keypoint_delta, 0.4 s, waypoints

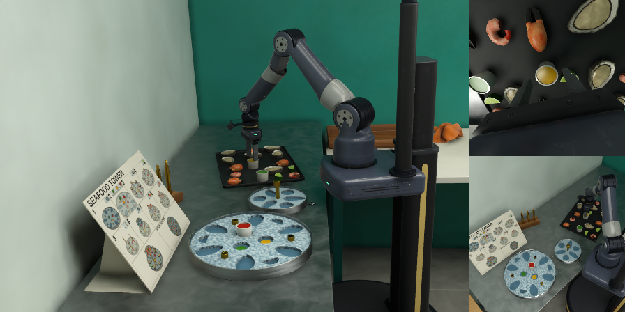R 29 701 2092, 0 100 -1, -34 0 94, 64. Base. Camera 761, -2 32 95, 100 7 0

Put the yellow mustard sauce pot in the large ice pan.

R501526498492500522506499481 B500500500
